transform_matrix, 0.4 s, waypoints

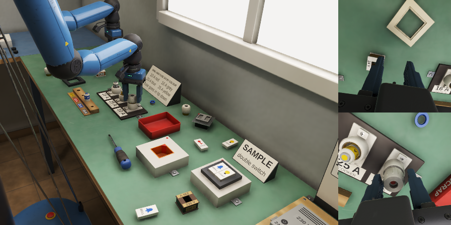R 455 -24 60, 0 0 -100, 69 -72 0, 45. L 535 337 122, 0 0 -100, -1 -100 0, 38. Base. Camera -29 -1013 635, 48 72 -50, 84 -54 4
right matrix: 0.721 0.693 -0.004 0.455 0.693 -0.721 0.001 -0.024 -0.002 -0.003 -1.000 0.060; gripper: 0.045
left matrix: 1.000 -0.006 0.003 0.535 -0.006 -1.000 0.000 0.337 0.003 0.000 -1.000 0.122; gripper: 0.038
base: 0.000 0.000 0.000

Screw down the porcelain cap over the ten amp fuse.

right matrix: 0.512 0.859 -0.003 0.455 0.859 -0.512 -0.002 -0.024 -0.003 -0.001 -1.000 0.061; gripper: 0.000
